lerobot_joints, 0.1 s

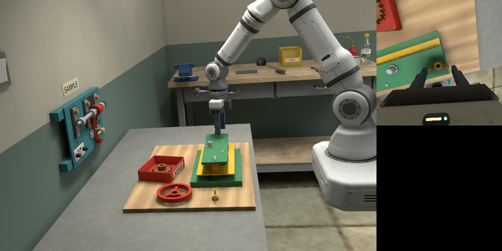R joints 27 25 113 0 42 -16, 490 -214 129, 0 1 -100, -19 -98 -1, 62. Torso joints 509. Base. Camera 389 1242 589, 15 -95 -29, -99 -13 -8
{"j1.pos": 26.6, "j2.pos": 25.4, "j3.pos": 112.9, "j4.pos": 0.4, "j5.pos": 41.9, "j6.pos": -16.0, "grip.pos": 56, "t1.pos": 509.3, "forward.pos": 0.0, "left.pos": 0.0, "turn_left.pos": 0.0}

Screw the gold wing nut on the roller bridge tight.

{"j1.pos": 28.3, "j2.pos": 24.6, "j3.pos": 113.3, "j4.pos": 0.0, "j5.pos": 42.5, "j6.pos": -17.7, "grip.pos": 56, "t1.pos": 509.2, "forward.pos": 0.1, "left.pos": 0.0, "turn_left.pos": 0.0}
